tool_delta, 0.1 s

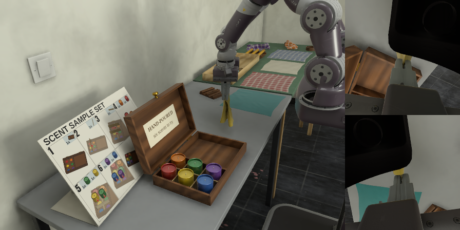R 216 464 1193, 0 100 -1, -97 0 24, 2. L 188 467 1076, 1 100 1, 97 -1 -24, 2. Base. Camera 650, -3 45 89, 100 6 0

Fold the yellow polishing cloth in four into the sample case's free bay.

R515505493500500513501 L487481493500500513498 B500500500
